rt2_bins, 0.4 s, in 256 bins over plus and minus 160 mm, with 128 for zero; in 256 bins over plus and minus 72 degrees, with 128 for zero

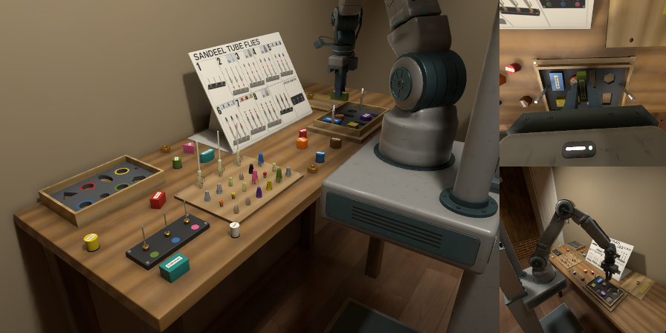R 392 -337 100, 0 0 -100, 4 -100 0, 16. Base. Camera -131 835 480, 54 -71 -46, -80 -60 -3

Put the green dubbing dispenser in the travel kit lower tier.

0 119 111 95 129 128 124 254 128 128 128
